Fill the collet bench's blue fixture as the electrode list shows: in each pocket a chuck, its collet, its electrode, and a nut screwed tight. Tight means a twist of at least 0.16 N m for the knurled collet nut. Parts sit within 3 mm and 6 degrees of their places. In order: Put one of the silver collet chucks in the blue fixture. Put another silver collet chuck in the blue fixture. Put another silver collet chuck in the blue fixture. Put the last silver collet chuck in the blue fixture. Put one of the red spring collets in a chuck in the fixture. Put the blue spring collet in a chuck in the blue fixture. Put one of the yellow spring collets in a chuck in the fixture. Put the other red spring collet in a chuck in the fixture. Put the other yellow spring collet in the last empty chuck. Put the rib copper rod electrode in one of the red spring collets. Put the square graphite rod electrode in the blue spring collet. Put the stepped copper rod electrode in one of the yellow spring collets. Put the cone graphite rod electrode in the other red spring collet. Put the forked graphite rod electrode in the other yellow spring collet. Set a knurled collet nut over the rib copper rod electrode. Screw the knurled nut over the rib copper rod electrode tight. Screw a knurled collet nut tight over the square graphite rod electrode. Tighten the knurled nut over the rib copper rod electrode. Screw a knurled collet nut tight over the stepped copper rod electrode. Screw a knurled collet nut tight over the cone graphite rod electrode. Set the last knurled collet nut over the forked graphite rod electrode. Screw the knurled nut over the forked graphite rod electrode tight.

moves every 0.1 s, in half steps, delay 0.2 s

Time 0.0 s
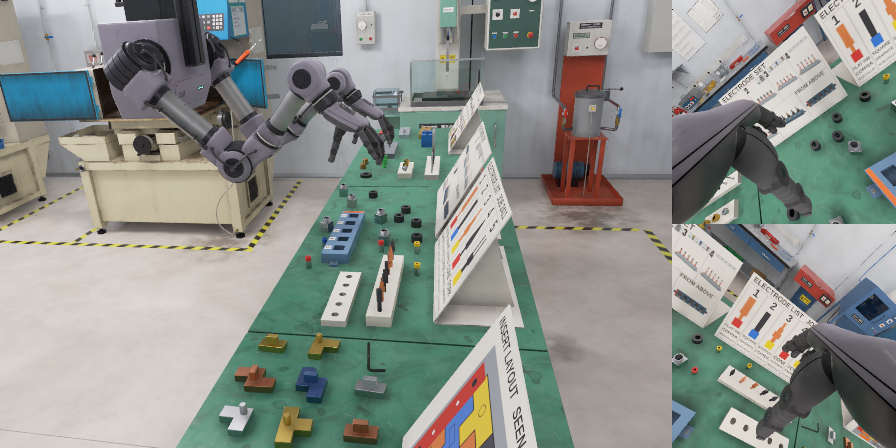C522 R509586565500600500598500481096t515488623i526605624m505606625r484606622l460602603e432592593 L525605686500600500402500519096t515512623i526395624m505394625r484394622l460398603e437603690

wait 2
Lr501511501l501502501
Lr504542494l505524507
Lr505564467l511553495
Lr504553447l512561468
Lr501525456l508541453
Lr500504477l502513464
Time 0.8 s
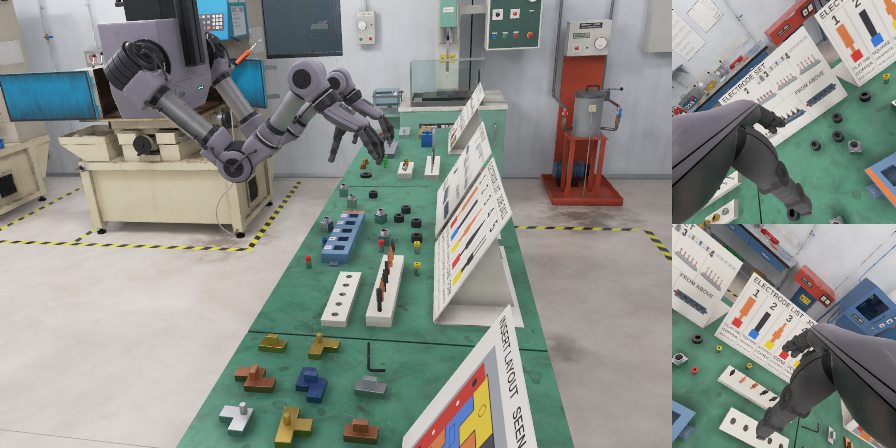C522 R509586565500600500598500481096t515488623i526605624m505606625r484606622l460602603e432592593 L525605686500600500402500519096t515512623i526395624m505394625r488448605l469437607e437603690

Lr500501493l499499484
Lr500500495l500499494
R497500492497502500500 Ll500500496
R492500477497504500500
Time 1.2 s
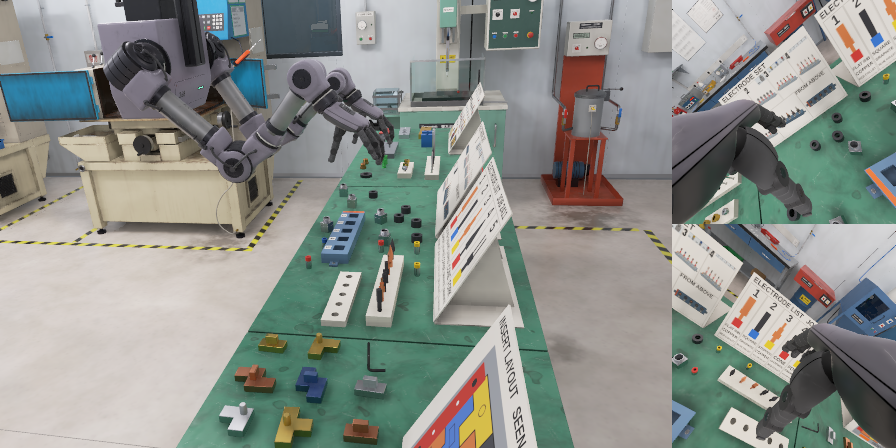C522 R509586565500600500598500481096t515488623i526605624m505606625r484606622l460602603e432592593 L525605686500600500402500519096t515512623i526395624m505394625r489461569l473462563e437603690

R482500456492506500500 Ll500500499
R470500436487508499500
R462496422484512499500
R455492412482514501500
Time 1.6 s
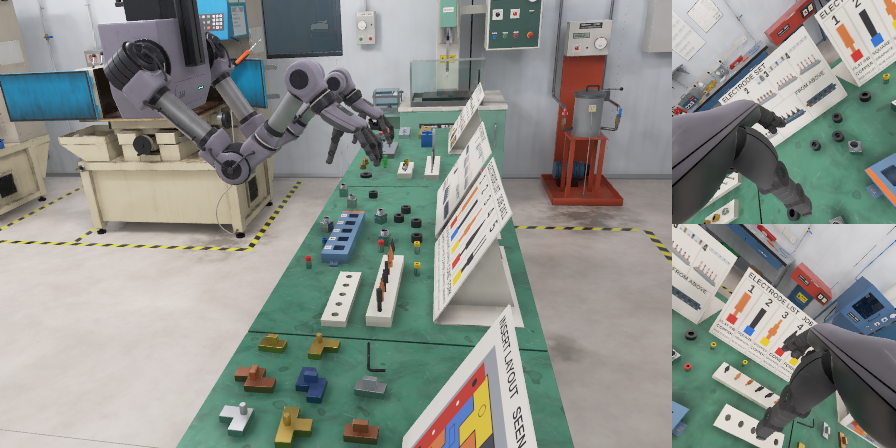C522 R506586558500600495597499478096t515488623i526605624m505606625r484606622l460602603e430593587 L525605686500600500402500519096t515512623i526395624m505394625r489460567l473463560e437603690

R452488410479514501500
R449484410477512500500
R446480415477512500500
R442474414476512501500
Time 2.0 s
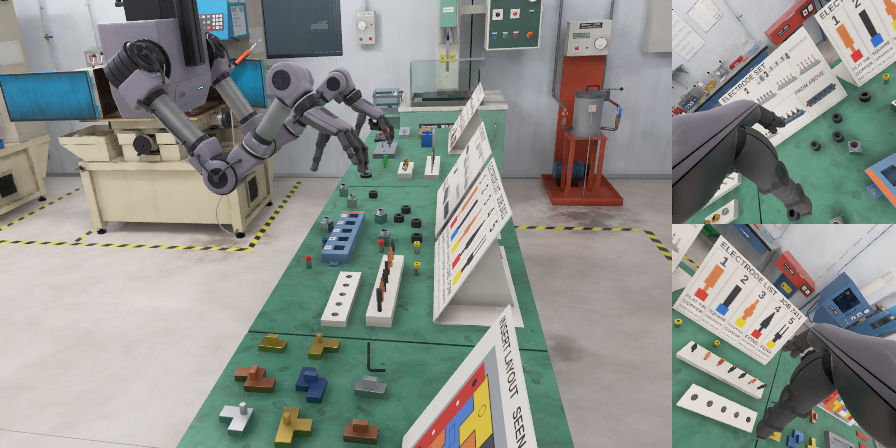C522 R496583539499598482595495469096t515488623i526605624m505606625r484606622l460602603e423596573 L525605686500600500402500519096t515512623i526395624m505394625r489460567l473463560e437603690

R441468418475512503500
R441464424473510501500
R441460432473510501500
R443458438475508503500
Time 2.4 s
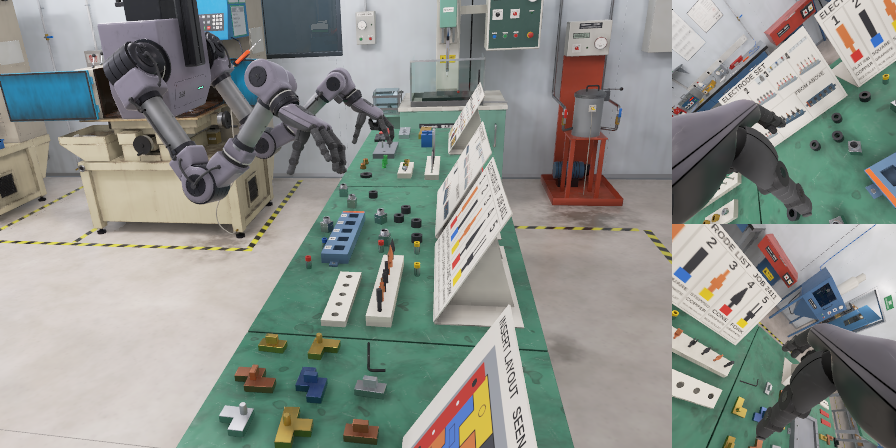C522 R484577520496593464592489462096t515488623i526605624m505606625r484606622l460602603e413596558 L525605686500600500402500519096t515512623i526395624m505394625r489460567l473463560e437603690

R450458448477506503500
R458464460479506501500
R467472473484504501500
R480482483490502501500
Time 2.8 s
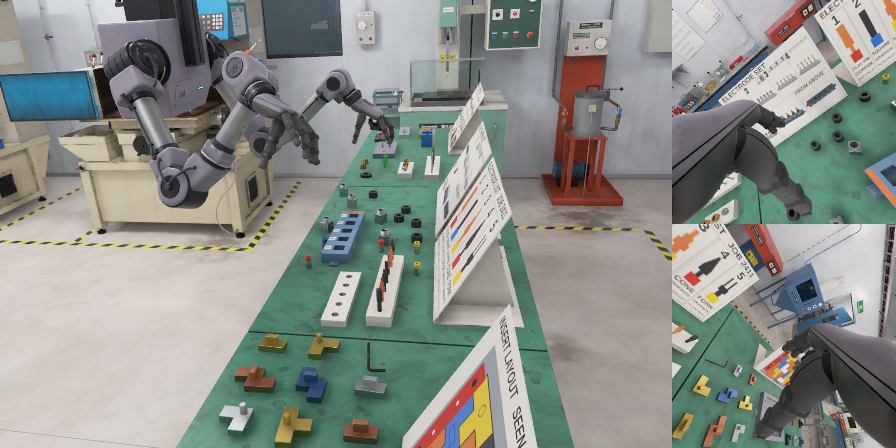C522 R472568507493585448590483460096t515488623i526605624m505606625r484606622l460602603e404593545 L525605686500600500402500519096t515512623i526395624m505394625r489460567l473463560e437603690

R490488490
hold
hold
hold
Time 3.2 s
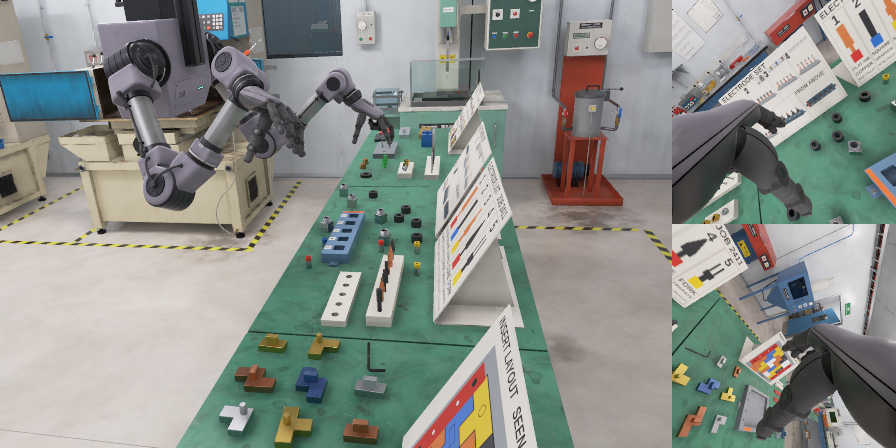C522 R468564504492582443589481460096t515488623i526605624m505606625r484606622l460602603e401592542 L525605686500600500402500519096t515512623i526395624m505394625r489460567l473463560e437603690

R500494500 L500494500
R500480500e501482501 L500480500e500482500
R500464500e501466501 L500462500e500464500
R500454500e504456501 L501452499e503456500
R500452500e506458500 L500454500e504458499
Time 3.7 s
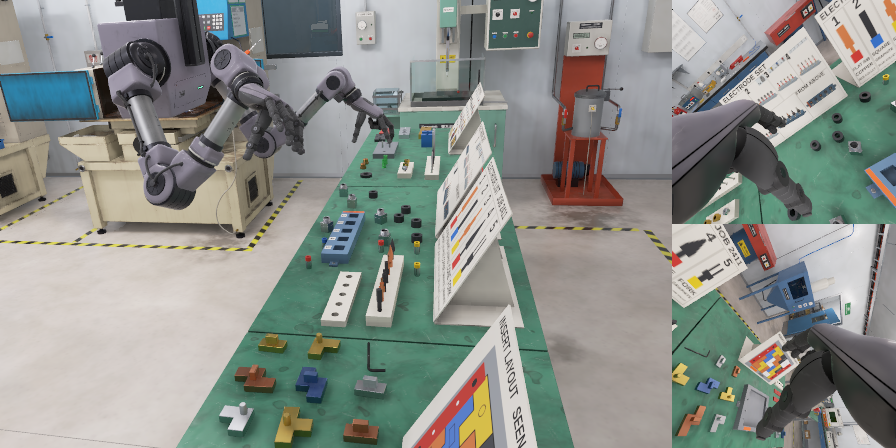C522 R468561504491582443589481459096t515488623i526605624m505606625r484606622l460602603e402588542 L525601686500600500402500519096t515512623i526395624m505394625r489460567l473463560e437599690

R501456499e504458501 L500456500e503458500
R500466500e496464501 L500466500e497462500
R500480500e489472503 L500480500e493468501
R500492500 L500494500
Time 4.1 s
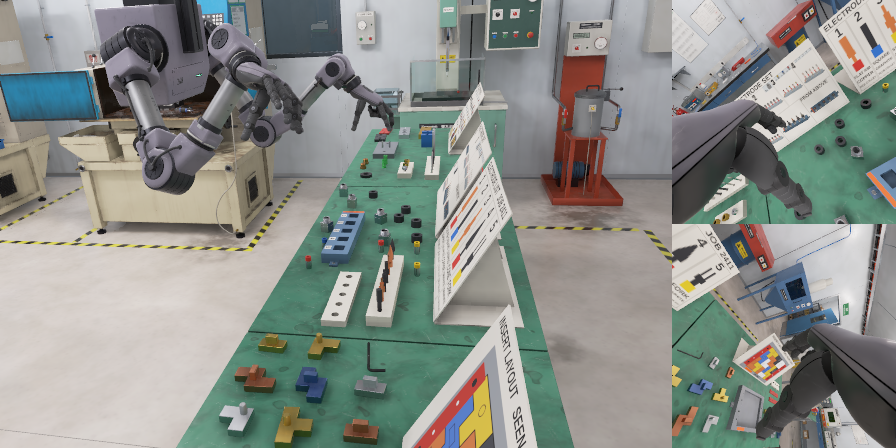C522 R468551503491582443589481459096t515488623i526605624m505606625r484606622l460602603e403579542 L525592686500600500402500519096t515512623i526395624m505394625r489460567l473463560e437590690

hold
hold
hold
L499498501
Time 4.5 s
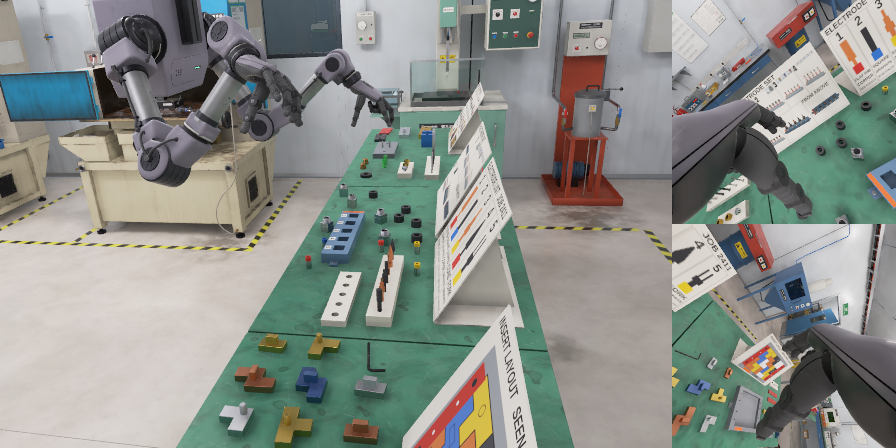C522 R468550504492582443589481459096t515488623i526605624m505606625r484606622l460602603e401577542 L525590686500600500402500519096t515512623i526395624m505394625r489460567l473463560e437588690

L492494511t500497501i500503501m500504500
L484490524500502500500t500493501i499507501m500507500
L473494547t500490501i499510501m500510500
L462502564500502500500t500489501i499511500m500511500
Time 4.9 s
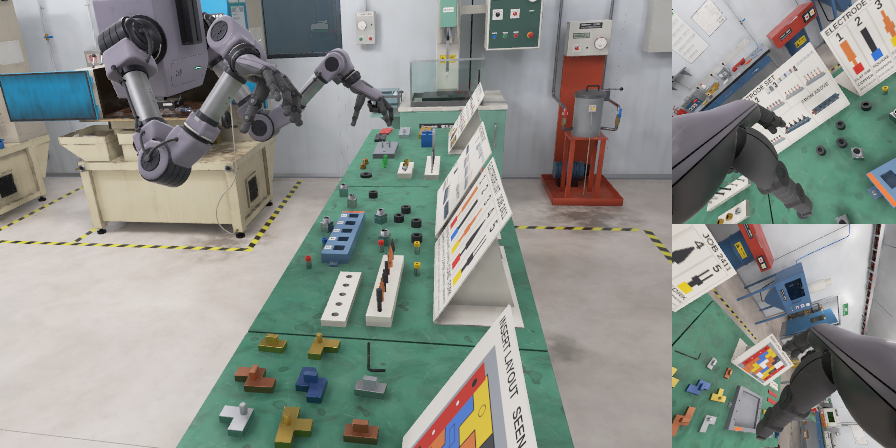C522 R468550503492582443589481460096t515488623i526605624m505606625r484606622l460602603e401577542 L524589688500600500402500519096t515511623i526396625m505396625r489460567l473463560e436589693

L451516578t500489500i499510500m500511500
L446530585500502500500t500489500i499510500m500511500
L448546583500504500500t500489500i499510500m500511500
L452560579t500489500i499510500m500511500
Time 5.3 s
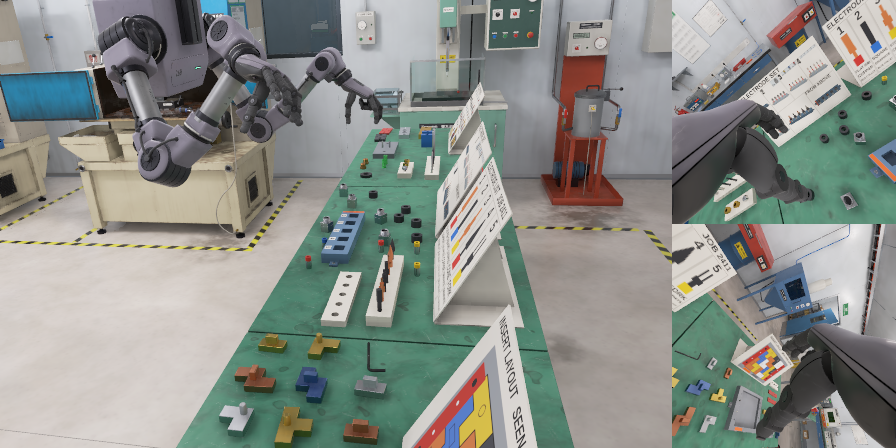C522 R468550504492582443589481460096t515488623i526605624m505606625r484606622l460602603e401577542 L515591702500600500402500521073t515498625i524410626m505409625r489460567l473463560e427593716

L456570569499502501500t500489500i499511500m500512500
L460580562499502501500t500490500i500505500m500505500
L466588554497502500500t500498500i500505500m500505500
L473596544499502499500t500498500i500503500m500503500
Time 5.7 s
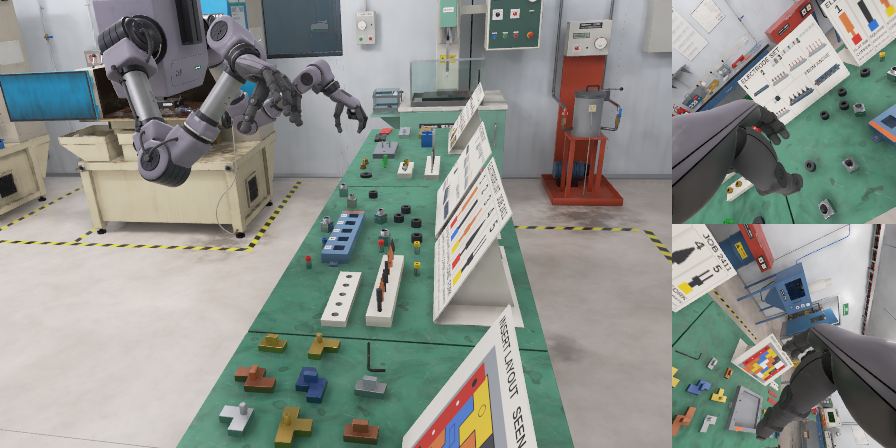C522 R468550504492582443589481459096t515488623i526605624m505606625r484606622l460602603e401577542 L505605718500600501403500523047t515484625i523423626m505423625r489460567l473463560e408588746

L477602534500504500500m500502500r500500499
L482606527t500490498i500506499m500505499r500499498l500499498
L489600520499502499500t500498500i500501500m500501500r500499500l500499500
L493590513500502497500
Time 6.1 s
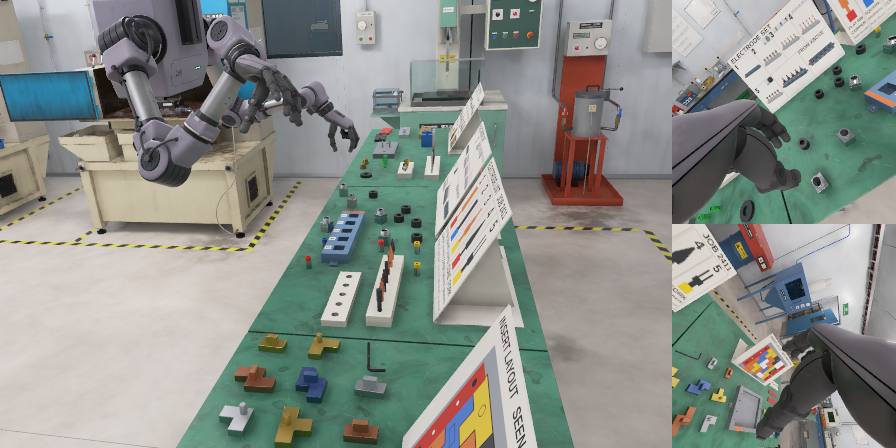C522 R468550504492582443589481459096t515488623i526605624m505606625r484606622l460602603e401577542 L499626727499600500403499525040t515481625i523426626m505426625r489460566l473463560e397586751

L494578506501502499500r500500501l500500501
L497560503m500499500
L499544501500502500500
L500526500
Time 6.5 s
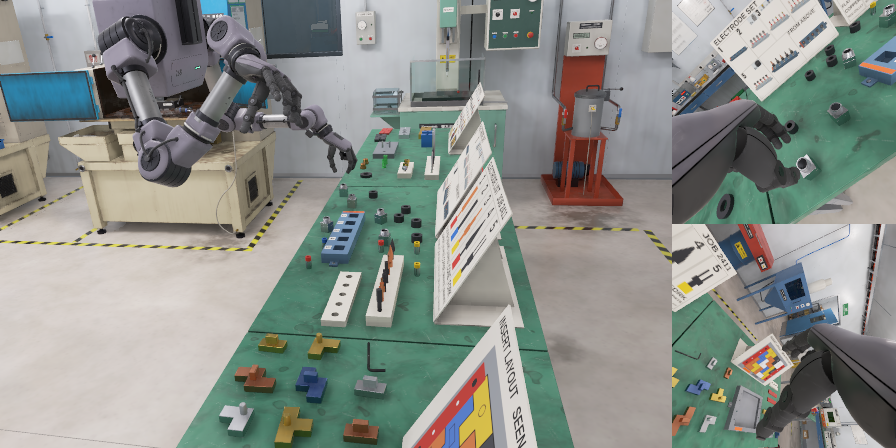C522 R468550504492582443589481459096t515488623i526605624m505606625r484606622l460602603e401577542 L498644730500600500404500527037t515479625i523427626m505427625r489459566l473462560e394590744

L500512500
L500504500
hold
hold
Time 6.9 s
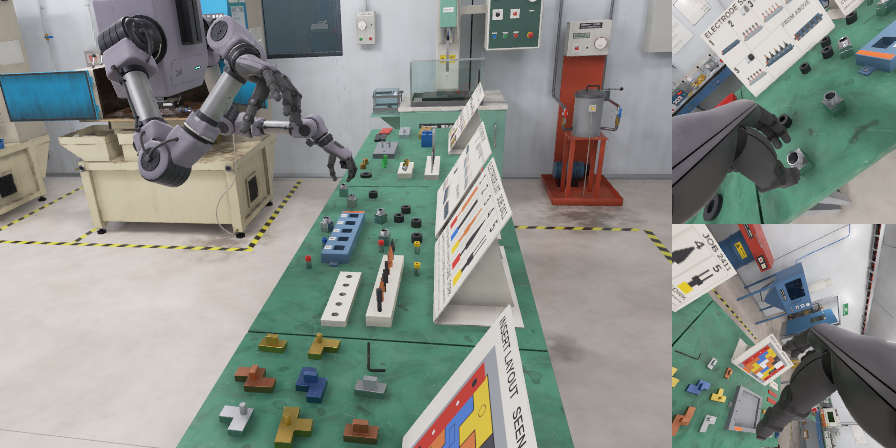C522 R468550504492582443589481460096t515488623i526605624m505606625r484606622l460602603e401577542 L498649730500600500404500527038t515480625i523427626m505427625r489460566l473462560e394591743

hold
L500508500500496500500
L501518501500490500500t500497500i500503500m500501500
L501524501501488499500t500494500i499506500m500505500
L500524500501490499500
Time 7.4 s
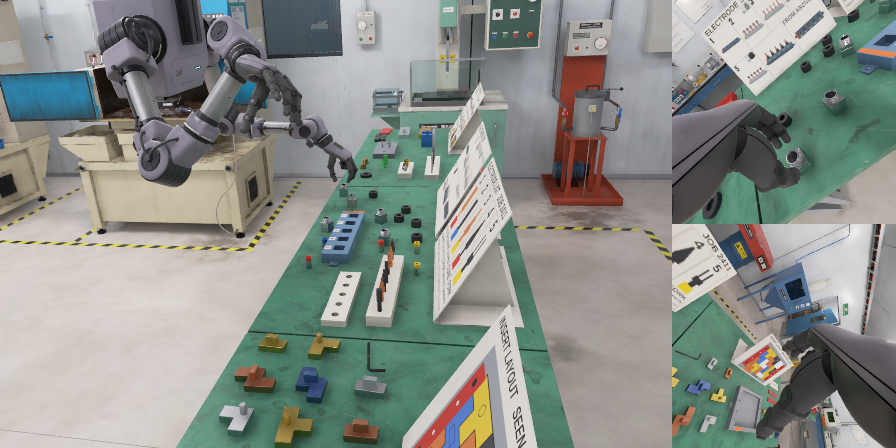C522 R468550504492582443589481459096t515488623i526605624m505606625r484606622l460602603e401577542 L498651730500600500403500524037t515479625i523428626m505427625r489460566l473462560e394592741

L499520499t500495500i499506500m500505500
L500514500t500495500i499506500m500505500
Lt500495500i500502500m500505500
Lt500495500m500505500
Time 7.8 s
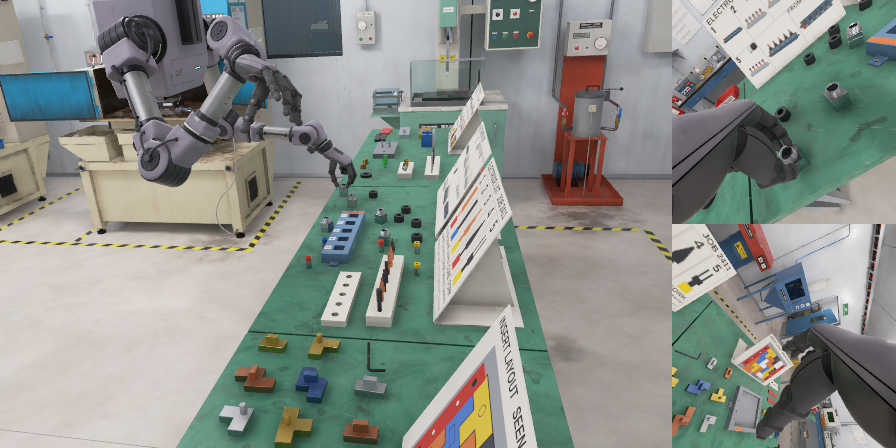C522 R468550504492582443589481459096t515488623i526605624m505606625r484606622l460602603e401577542 L498655730501600500402501520024t515472625i522434626m505433625r489460566l473462560e394593738

Lt500498500m500502500
Lt500493498i499507499m500503499r500500499l500500499
Lt501485495i499511497m500507497r500500497l500500497
Lt502479492i499514496m500510495
Li499512496r500500497
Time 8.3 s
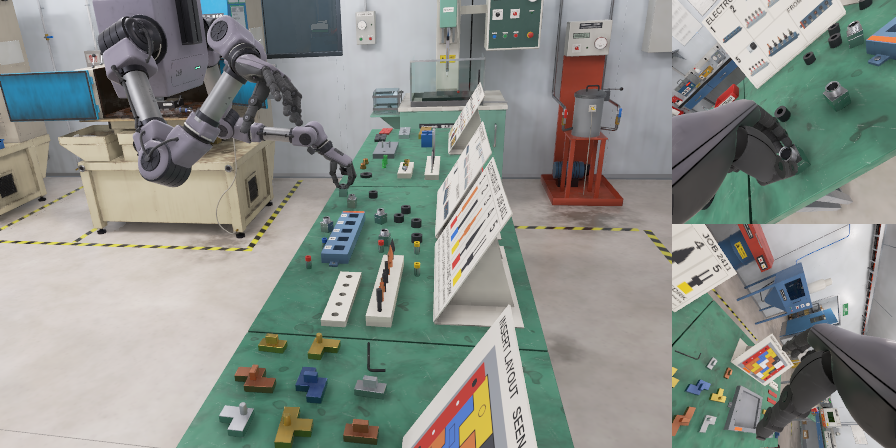C522 R468550504492582443589481459096t515488623i526605624m505606625r484606622l460602603e401577542 L498655730501600500402501520019t515470625i522436626m505435626r489460566l473462559e394594738

Lt503479493i499513496m500512496r500500497l500500498
Lm500509497l500500498
Lr500500497l500500498
Lr500500497l500500498
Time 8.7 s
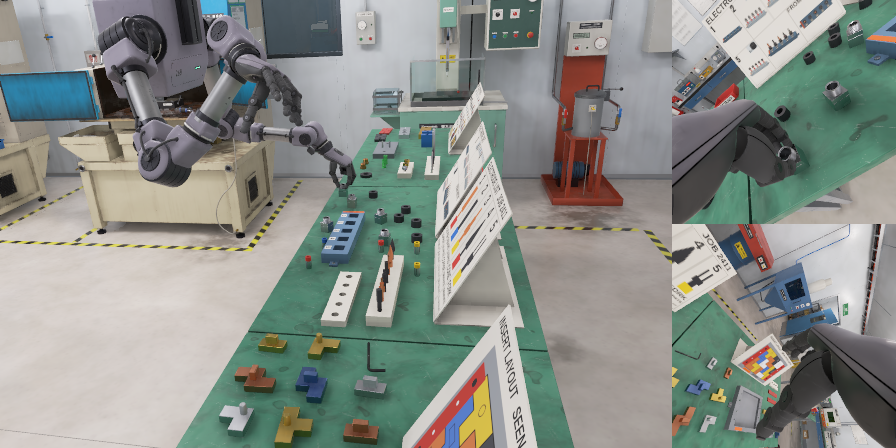C522 R468550504492582443589481460096t515488623i526605624m505606625r484606622l460602603e401577542 L498655730501600500402501520016t514468624i522437626m505437625r489459562l473462556e394594738

hold
L500498500r500499497l500499498
L500486500
L500468500
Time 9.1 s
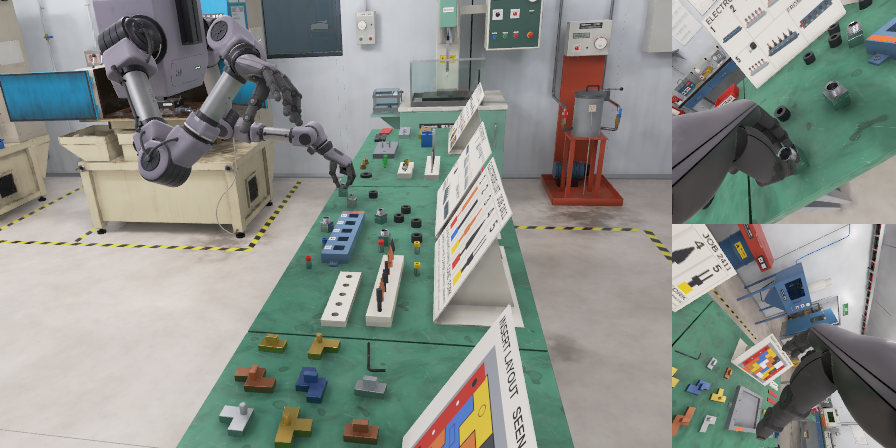C522 R468550504492582443589481459096t515488623i526605624m505606625r484606622l460602603e401577542 L498655730501600500402501520016t514469624i522437626m505437625r488459559l473462554e394594738

L503444500t504479493r500499499l500499498
L503428500
L500428500
L500438500
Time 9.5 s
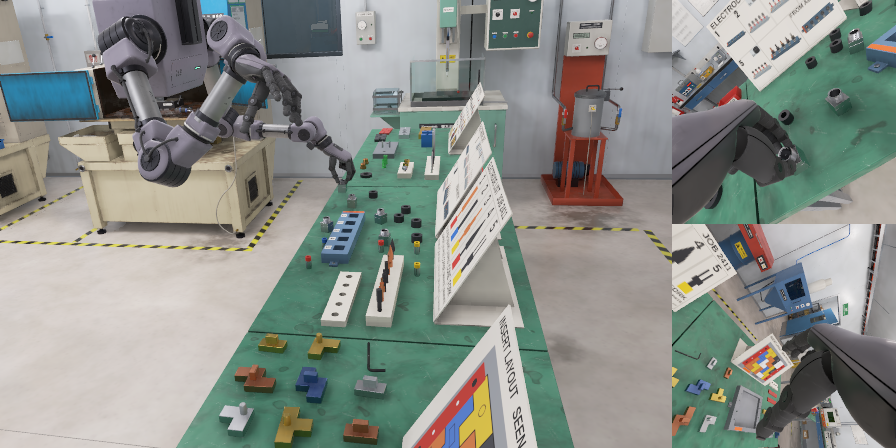C522 R468550504492582443589481460096t515488623i526605624m505606625r484606622l460602603e401577542 L498647730501600500402501520016t515469624i522437626m505437625r488458556l472461552e393591743

L500458500
L501472499
L500486500
hold
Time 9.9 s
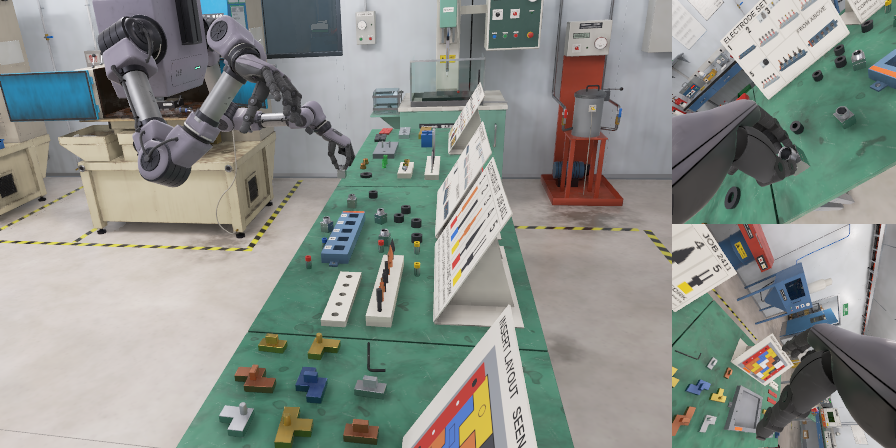C522 R468550504492582443589481459096t515488623i526605624m505606625r484606622l460602603e401577542 L498636730501600500402501520016t515468624i522437626m505437625r488458556l472460551e394588748

hold
hold
B501498501
B503491503
B506481506
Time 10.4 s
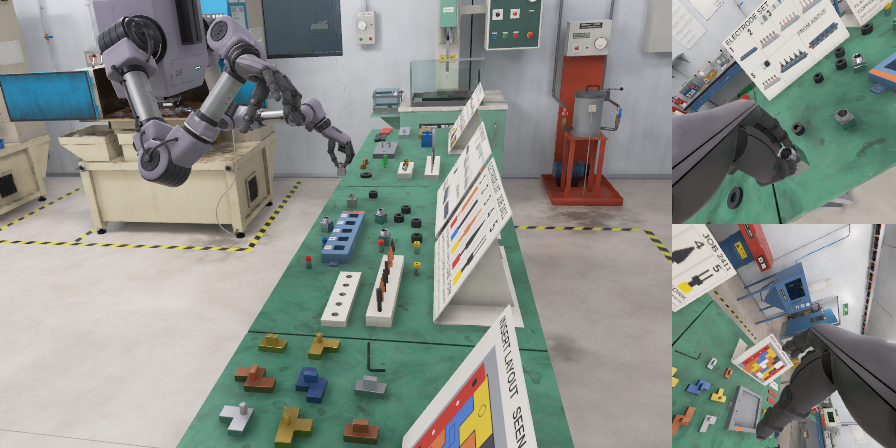C522 R468550504492582443589481460096t515488623i526605624m505606625r484606622l460602603e402577542 L498635730500600500402500520016t515468624i522437626m505437625r488458556l472460551e394588748

L501500496 B510471509
B514461512
B516453514
B518447516
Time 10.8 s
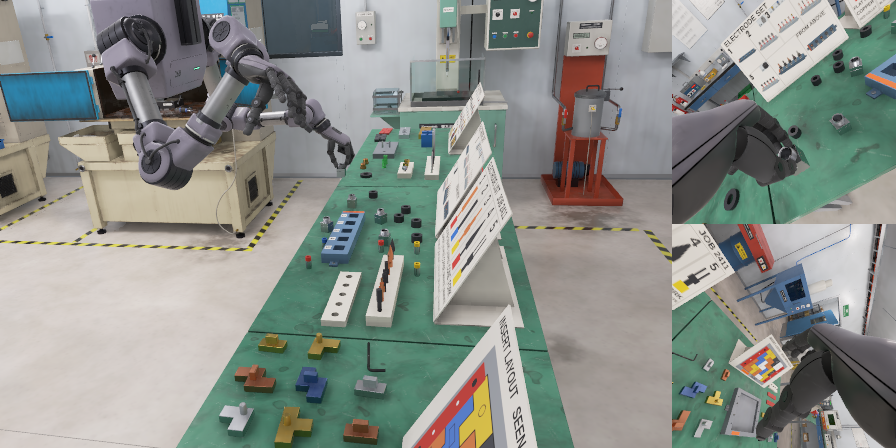C522 R472550496493582443590481461096t515488623i526605624m505606625r484606622l460602603e406577531 L497635723500600500402500518016t515468624i522437626m505437625r488458556l472460551e393588737

B520442518
B522439519
B523437519
R500500500 Lt503480493i499514495m500508497r500499499 B522437519
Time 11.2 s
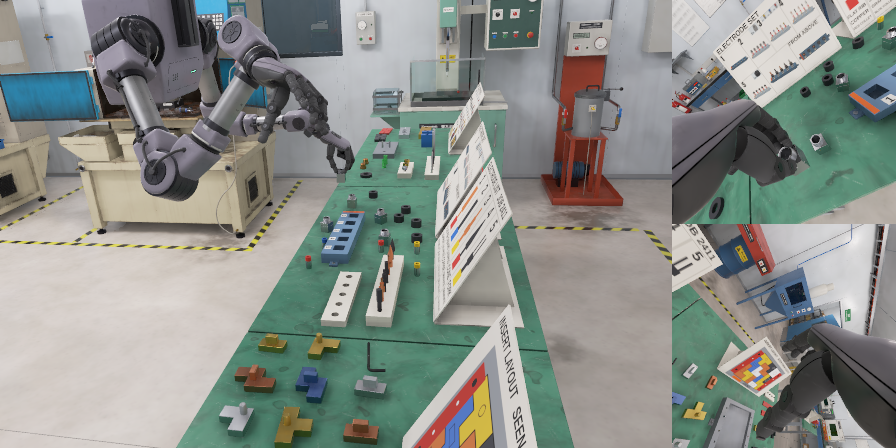C522 R484550476496582443592481466096t515488623i526605624m505606625r484606622l460602603e416577507 L497635704500600500401500513016t515468624i522437626m505437625r488458556l472460551e392588712

L500498500501500501500 B522438519
B521442519
B520445518
B517451515
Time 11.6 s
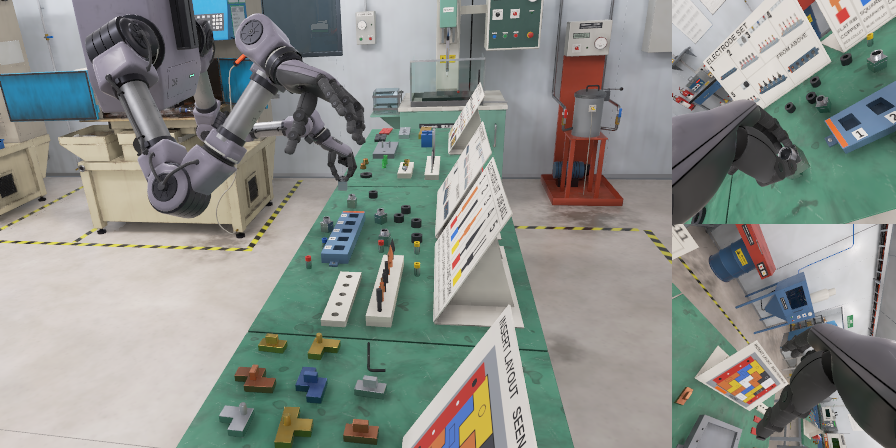C522 R498550454499582442594481471096t515488623i526605624m505606625r484606622l460602603e429577481 L499635683500600501400500507016t515468624i522438626m505437625r488457555l472460551e394588685

B514460512
B511467510
B508477507
B504486504
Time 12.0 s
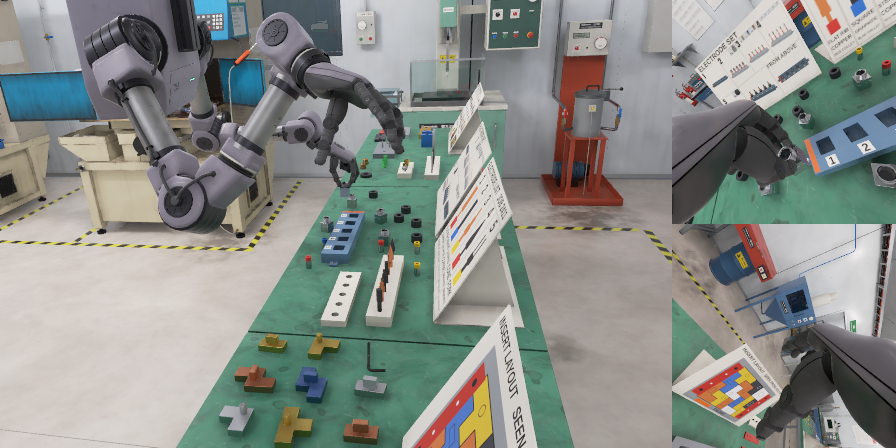C522 R510550439501582442595481475096t515488623i526605624m505606625r484606622l460602603e439577464 L501635667500600500400500502016t515468624i522438626m505437625r488457555l472460551e395588666

hold
hold
hold
hold
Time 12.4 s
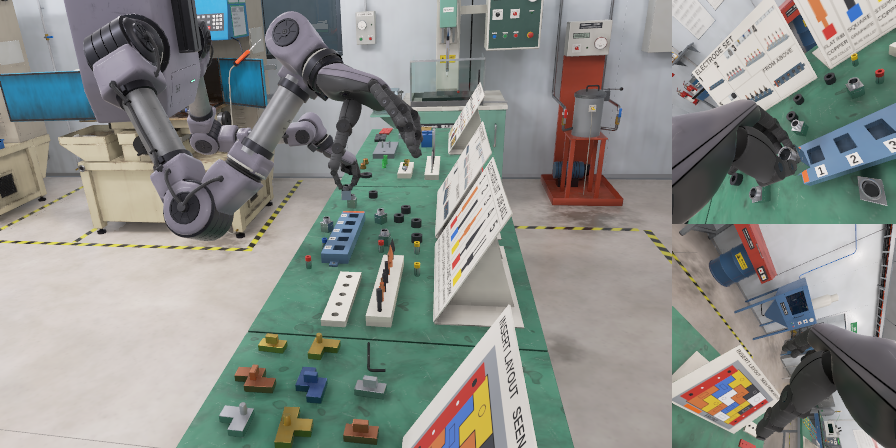C522 R513550435502582442595481476096t515488623i526605624m505606625r484606622l460602603e440577461 L501635663500600501400500501016t515468624i522438626m505437625r488457555l472460551e396588662

hold
hold
hold
L507494493500506500500
